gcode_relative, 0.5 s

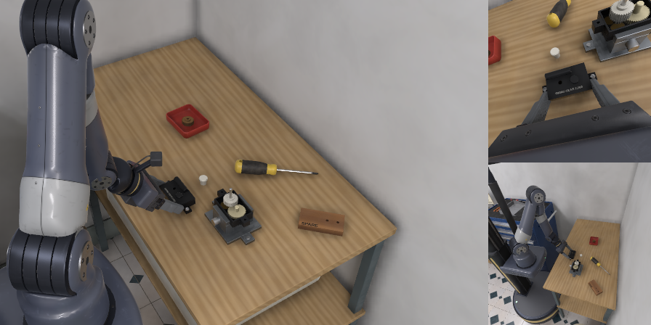R 375 163 24, 66 -5 -75, -8 -100 0, 78. Base. Camera -57 -607 997, 46 54 -70, 78 -62 4

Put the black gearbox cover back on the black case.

G91 G1 X27.9 Y-57.7 Z80.1 A-5.8 B-9.2 C-5.4 S72.8
